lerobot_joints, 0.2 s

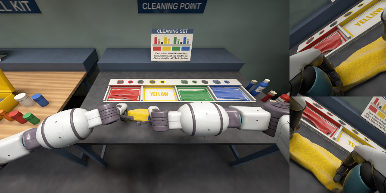R joints 88 42 -97 127 19 -84 94, 573 -49 20, 6 0 -100, 100 -1 6, 15, tips 23 42 150, 30 76 153, 6 80 153. L joints 64 51 -66 128 22 -81 71, 585 137 28, 0 0 -100, -100 0 0, 0, tips 22 -50 151, 30 -70 154, 6 -69 153. Torso joints 472. Base. Head 0 46. Camera 201 0 634, 70 0 -72, 0 -100 0
{"right_j1.pos": 87.7, "right_j2.pos": 41.9, "right_j3.pos": -96.8, "right_j4.pos": 127.3, "right_j5.pos": 18.9, "right_j6.pos": -84.1, "right_j7.pos": 93.7, "right_grip.pos": 13, "right_thumb_x.pos": 22.5, "right_thumb_y.pos": 42.5, "right_thumb_z.pos": 150.3, "right_index_x.pos": 29.7, "right_index_y.pos": 76.2, "right_index_z.pos": 152.7, "right_middle_x.pos": 5.8, "right_middle_y.pos": 79.6, "right_middle_z.pos": 152.6, "left_j1.pos": 64.0, "left_j2.pos": 51.0, "left_j3.pos": -66.0, "left_j4.pos": 128.2, "left_j5.pos": 21.6, "left_j6.pos": -80.9, "left_j7.pos": 70.6, "left_grip.pos": 0, "left_thumb_x.pos": 22.2, "left_thumb_y.pos": -50.5, "left_thumb_z.pos": 151.2, "left_index_x.pos": 29.7, "left_index_y.pos": -69.8, "left_index_z.pos": 153.5, "left_middle_x.pos": 6.1, "left_middle_y.pos": -69.4, "left_middle_z.pos": 153.0, "t1.pos": 472.1, "forward.pos": 0.0, "left.pos": 0.0, "turn_left.pos": 0.0, "pan.pos": 0.0, "tilt.pos": 45.8}

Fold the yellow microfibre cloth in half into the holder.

{"right_j1.pos": 87.5, "right_j2.pos": 41.7, "right_j3.pos": -97.1, "right_j4.pos": 127.7, "right_j5.pos": 18.2, "right_j6.pos": -85.0, "right_j7.pos": 93.8, "right_grip.pos": 3, "right_thumb_x.pos": 22.5, "right_thumb_y.pos": 50.5, "right_thumb_z.pos": 149.3, "right_index_x.pos": 29.7, "right_index_y.pos": 70.2, "right_index_z.pos": 151.7, "right_middle_x.pos": 5.8, "right_middle_y.pos": 75.6, "right_middle_z.pos": 152.6, "left_j1.pos": 63.9, "left_j2.pos": 51.0, "left_j3.pos": -66.0, "left_j4.pos": 128.2, "left_j5.pos": 21.6, "left_j6.pos": -80.9, "left_j7.pos": 70.6, "left_grip.pos": 0, "left_thumb_x.pos": 23.8, "left_thumb_y.pos": -63.8, "left_thumb_z.pos": 146.0, "left_index_x.pos": 29.3, "left_index_y.pos": -58.8, "left_index_z.pos": 149.4, "left_middle_x.pos": 6.4, "left_middle_y.pos": -64.7, "left_middle_z.pos": 151.0, "t1.pos": 472.2, "forward.pos": 0.1, "left.pos": 0.1, "turn_left.pos": 0.0, "pan.pos": 0.1, "tilt.pos": 45.8}
